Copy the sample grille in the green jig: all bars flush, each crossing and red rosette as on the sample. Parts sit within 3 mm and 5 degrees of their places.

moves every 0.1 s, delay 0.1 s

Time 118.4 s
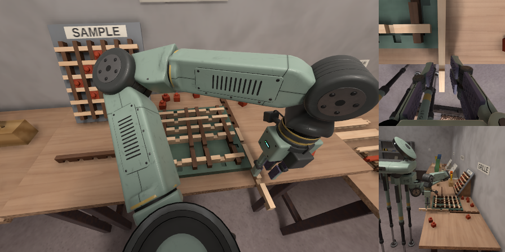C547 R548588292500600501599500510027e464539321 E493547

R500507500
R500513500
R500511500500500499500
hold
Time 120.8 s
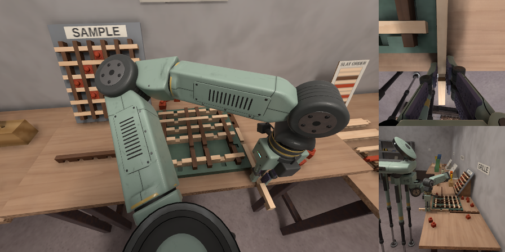C547 R548597291500600500599500510013e463542323 E493547

R499478500500501500500e501495497
R493466503500505501500e497497497
R485462506500512501500e491502497
R473472511500522500500e480516497
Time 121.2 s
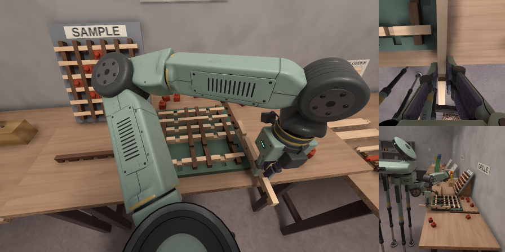C547 R546586292500600500600500505013e462541322 E493547

R463490515500530500500e465520489
R458499517500534501500e456515479
R458500516500535501500e454510472
R458500516501535501500e456510469
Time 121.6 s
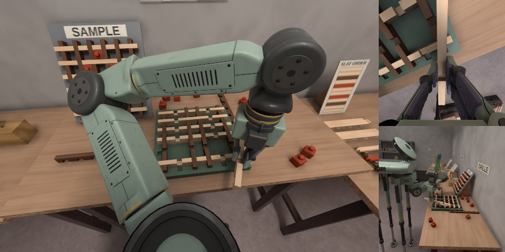C547 R533581298501600499595499468013e448548317 E493547

R458500517501535500500e458510465
R458500516500534501500e462509464
R458500516500534501500e466510464
R458500517500535501500e470510464
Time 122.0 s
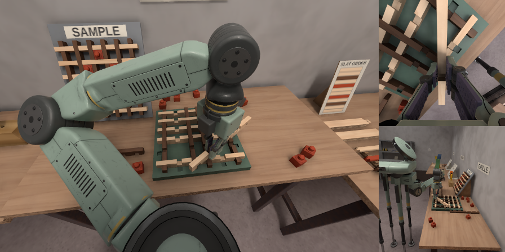C547 R513581306500600500562499421013e430553303 E493547

R459501516500534500500e473510463
R465505513500529500500e479505465
R472509511501524500500e483504469
R484512507501514501500e490501480
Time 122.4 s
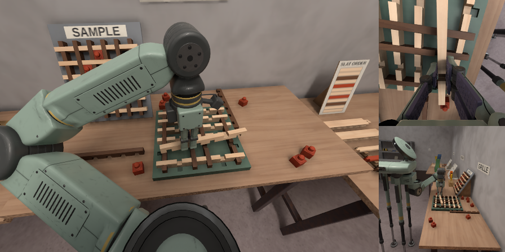C547 R496583312501600499520499402013e419557287 E493547

R494512503501506501500e495498488
R499507501
hold
hold
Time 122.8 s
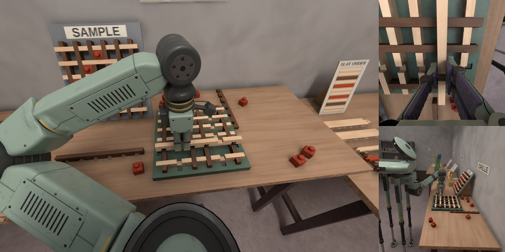C547 R494587313500600500511500401013e416557281 E493547

R500504500e499498496
R500509500e498495492
R500511500e498496492
R500510499e499495492
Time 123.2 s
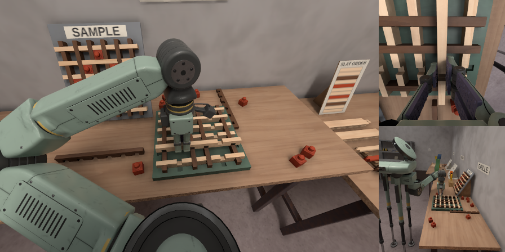C547 R494589313500600500511500401013e415556280 E493547

R500508500e499494492
R500506500e499492492
R500505500e500491492
R500504500e501491493
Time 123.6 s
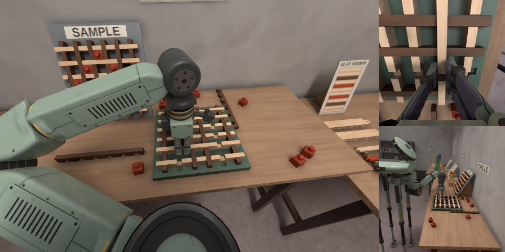C547 R494593313499600500511500401013e415554276 E493547

R500504500e500496495
R500502500
R500501500
hold
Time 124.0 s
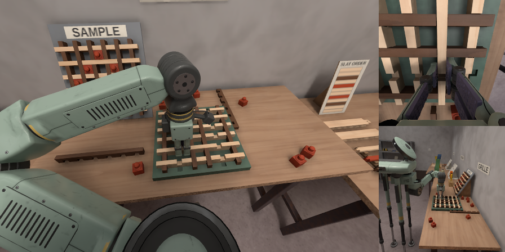C547 R494594313500600500511500401013e414552274 E493547

hold
R500500500500500500514
hold
hold
hold
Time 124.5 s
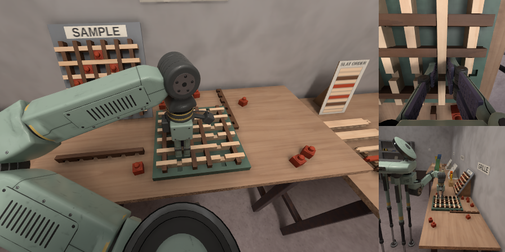C547 R494594313500600500511500401023e414552274 E493547

hold
hold
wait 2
R500490500
R497480500
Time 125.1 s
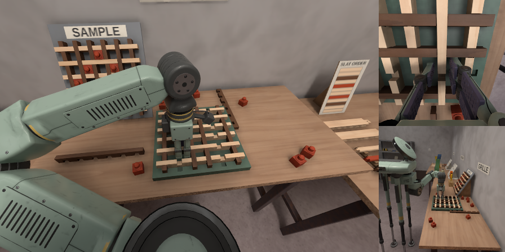C547 R494594313500600500511500401027e414552274 E493547

R481475500e498489479
R463477500e493488457
R448485500e492491443
R440495500e494494438
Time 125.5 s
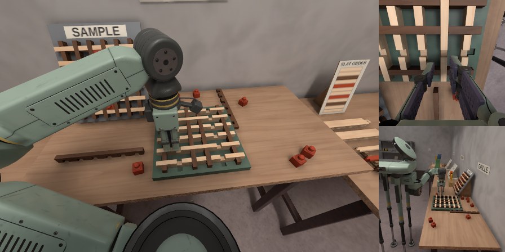C547 R483584313500600500511500401027e413547265 E493547

R434500500e497499441
R435501499e501500450
R445504499e503501463
R456506500e505495471
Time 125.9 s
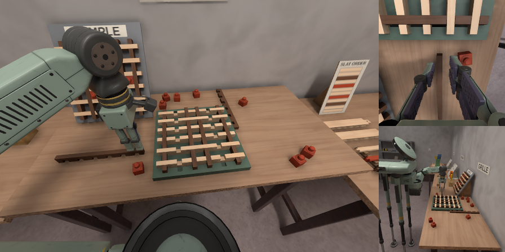C547 R456584313501600500511500401027e411547240 E493547

R473509500e504496483
R489510500e501500493
R498508501
hold
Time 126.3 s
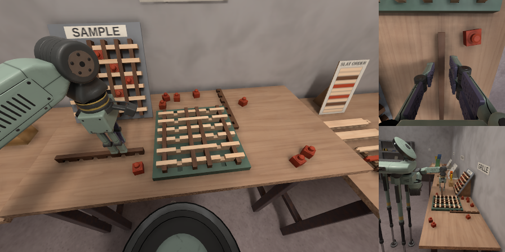C547 R446587313500600500511500401027e412547232 E493547

R500500500500500500500
hold
R500501500
R501507500
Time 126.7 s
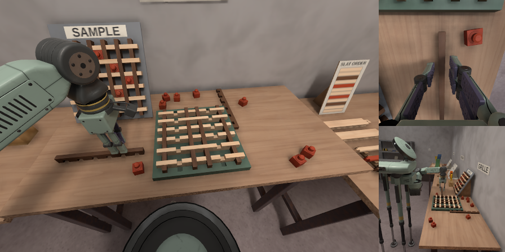C547 R446588313500600500511500401027e412547232 E493547

R501513500
R501510500
hold
R500500500
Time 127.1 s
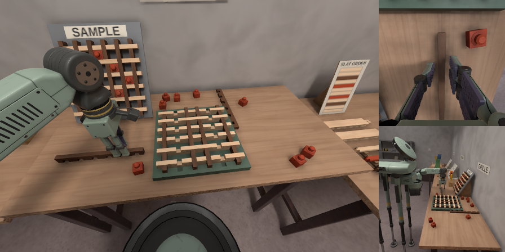C547 R447591313500600500511500401027e412549232 E493547

hold
R500501500
R500504500
R500507500
R500507500
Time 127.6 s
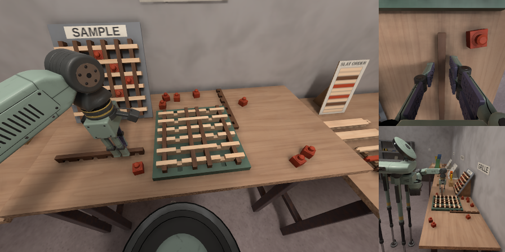C547 R447592313500600500511500401027e412549232 E493547

R500506500
hold
hold
R500500500
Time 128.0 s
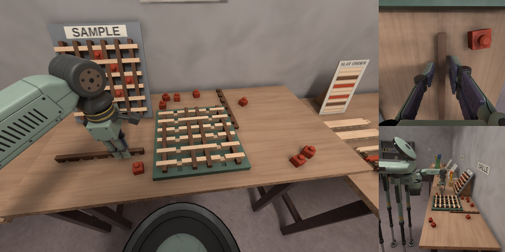C547 R447594313500600500511500401027e411550232 E493547

R500500500500500500479
hold
hold
hold
hold
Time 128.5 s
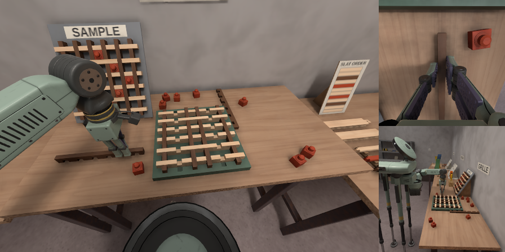C547 R447594313500600500511500401014e411550232 E493547

hold
hold
hold
hold
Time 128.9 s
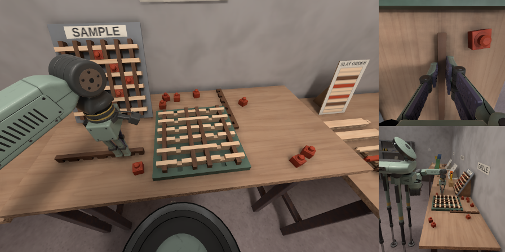C547 R447594313500600500511500401014e411550232 E493547

hold
R500490500
R501478501500499500500
R505467505500494500500
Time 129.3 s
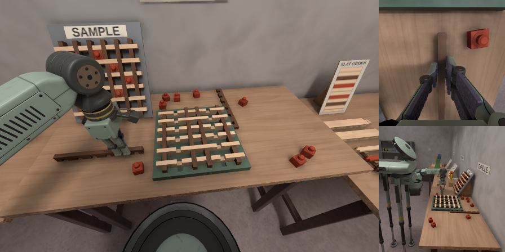C547 R447593313500600500511500401013e412550232 E493547

R511462510500487500500
R520473517499478500500e506477526
R527489523499470500500e502489536
R530498527500466500500e499500543
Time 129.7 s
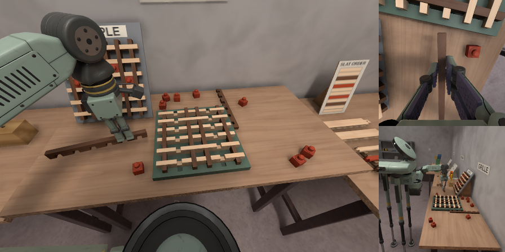C547 R453579319500600499535499406013e414540238 E493547

R531500527501465501500e502497541
R531500527501465500500e506493539
R530500526501466500500e509490536
R530500526500465500500e510492537
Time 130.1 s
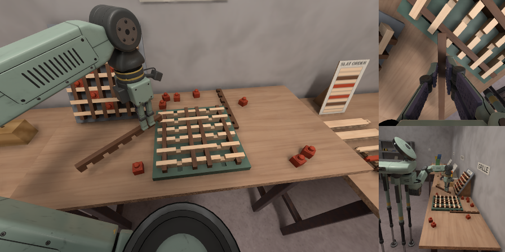C547 R464579329500600499572500431013e416538256 E493547

R530500526501465500500e509501541
R530500526501466500500e511501539
R530501526501467500500e514499537
R526505522500471500500e512501531
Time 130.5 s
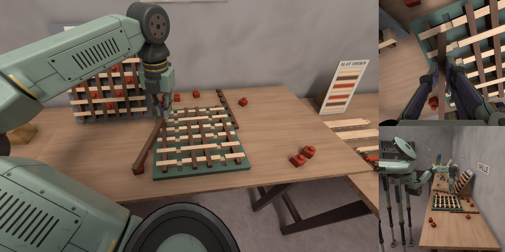C547 R478579340500600499597500476013e420536273 E493547

R521510517500476500500e508508527
R511512510501486500500e502512517
R504511504501494500500e498514510
R501507500
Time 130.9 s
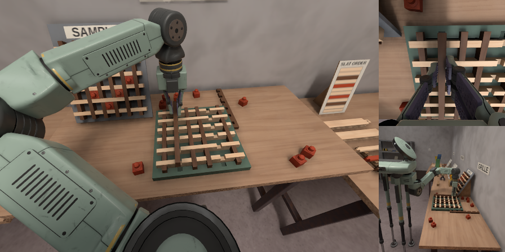C547 R487583348500600500599500511013e424539284 E493547

R500502500
hold
hold
R500504499
R500509499
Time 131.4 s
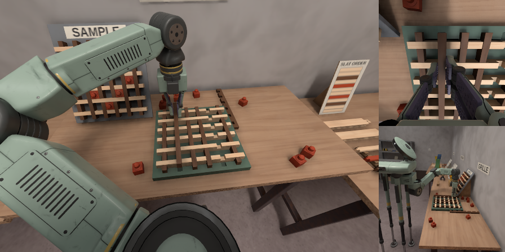C547 R487584348500600500599500511013e424541285 E493547

R499510500
R499508500
R500506500
R500505500
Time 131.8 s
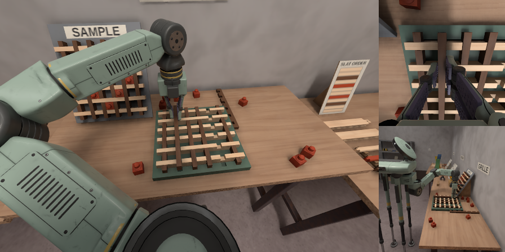C547 R487588347500600500599500511013e423542285 E493547

R500503500
R500502500
hold
hold
R500502500500500500514
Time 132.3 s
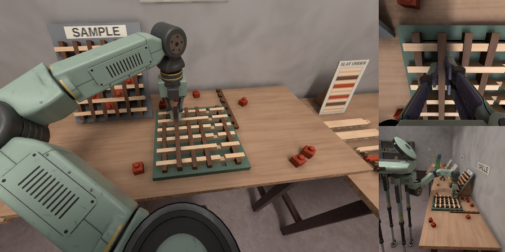C547 R487589348500600500599500511013e423543286 E493547

hold
hold
hold
hold
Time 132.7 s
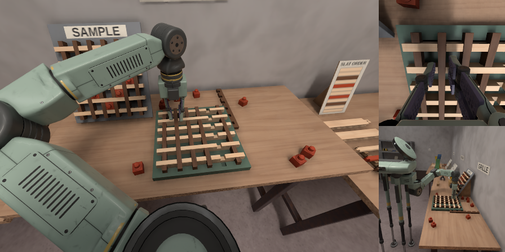C547 R487589348500600500599500511028e423543286 E493547

hold
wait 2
R500495496
R499491491
R497493482
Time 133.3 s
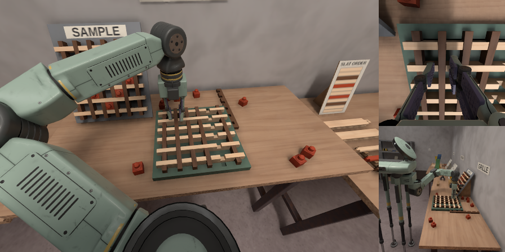C547 R487589347500600500599500511028e422543285 E493547

R496498474
R496500470
R496500471
R496500475
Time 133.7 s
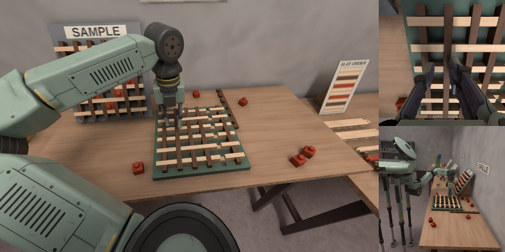C547 R485587337500600501599500511028e419542277 E493547

R497501480
R499504489
R500507496
R500507500
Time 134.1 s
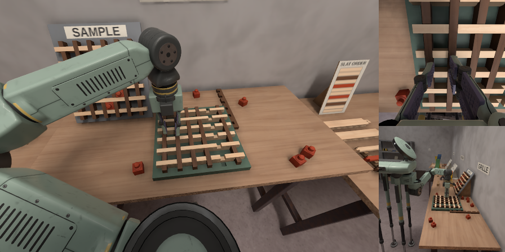C547 R484588329500600501599500511028e416543271 E493547

R500506500
R500503500
hold
hold
R502491501
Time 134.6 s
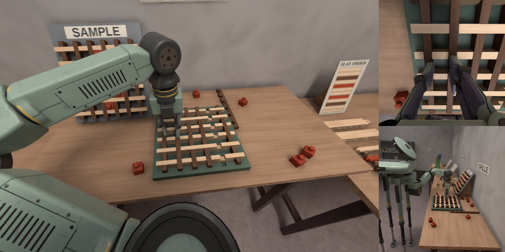C547 R484590329500600500599500511028e416544271 E493547

R506482504499500501540
R523482513499500505540
R541490523499500508540e534480554
R554497531499500510540e546485570
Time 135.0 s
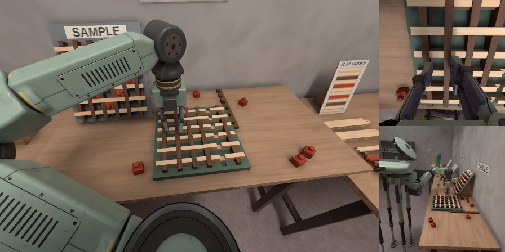C547 R486585330499600499599501511032e420539276 E493547

R557502533499500511540e554494572
R558502532499500511540e562497567
R560503533499500511539e570495558
R556503531500500511500e569494544
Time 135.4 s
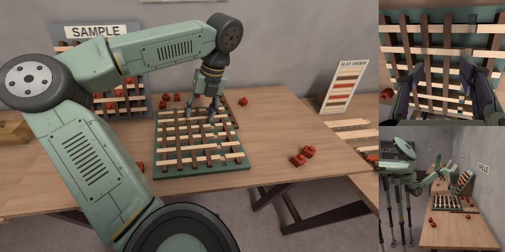C547 R512584344482598496598519511070e444535306 E493547

R550502528501501510500
R537501521501501507500
R525501514500500504500
R511501507
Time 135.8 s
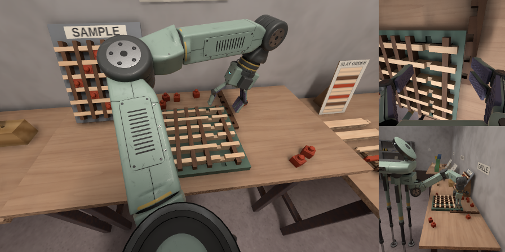C547 R531585355468595496594532510100e471533321 E493547

R504501503
R500500501501501500500
hold
R500502500
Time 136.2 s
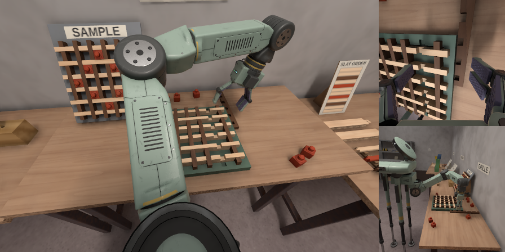C547 R536585358466594496593534510100e475533322 E493547

R499510500
R499518500
R500521500
R500519500
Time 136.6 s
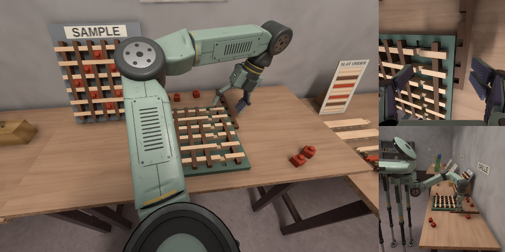C547 R536589358466594496593534510100e475535323 E493547

R499514500
R498509500
R495504500
R493501499
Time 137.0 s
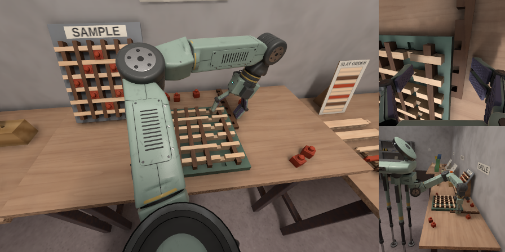C547 R536595358466594496593534510100e474538324 E493547

R494499499
R496499500
R498500500
hold
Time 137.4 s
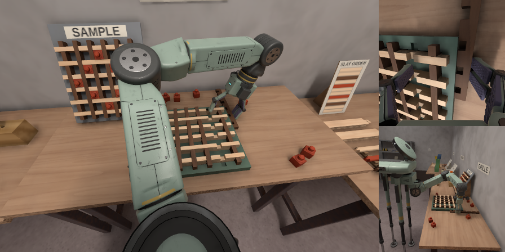C547 R534595357466594496593534510100e471537323 E493547

R499499500
R500497500
R500496500
R499496500
R499496500
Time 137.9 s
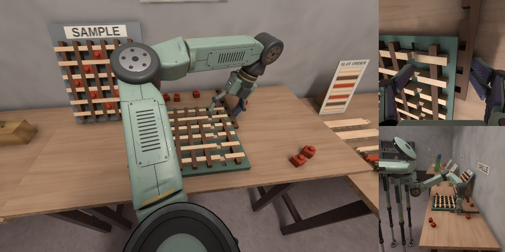C547 R533595357466594496594534510100e471537323 E493547

R499496500
R498497500
R498497500
R498498500
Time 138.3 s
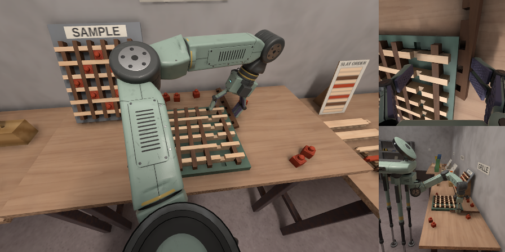C547 R533593357466594496594534510100e471536323 E493547

R497498500
R497498500
R496498500
R496499500
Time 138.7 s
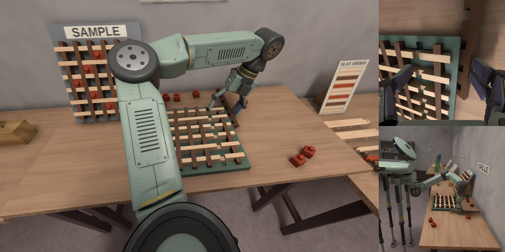C547 R533591357467594496594534510101e471536322 E493547

R495500499
R496500499
R496500499
R495501499
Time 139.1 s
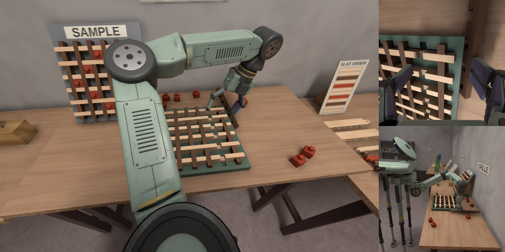C547 R531591357467594496594534510101e470535322 E493547

R495501499
R497499500
R501495500
R503485500
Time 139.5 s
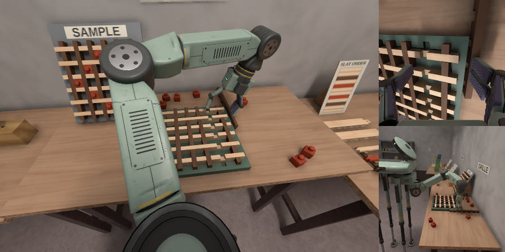C547 R530590357467594496594534510100e468535321 E493547

R503478500
R501484500
hold
hold
